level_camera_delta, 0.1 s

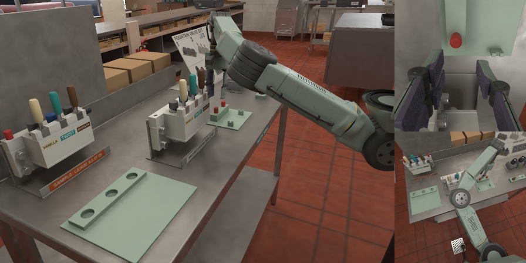R 60 368 1000, -6 99 -11, 88 0 -47, 38. Base. Camera 481, -2 47 88, 100 3 0

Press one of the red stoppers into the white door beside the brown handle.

R503514515499501501500 B500500500
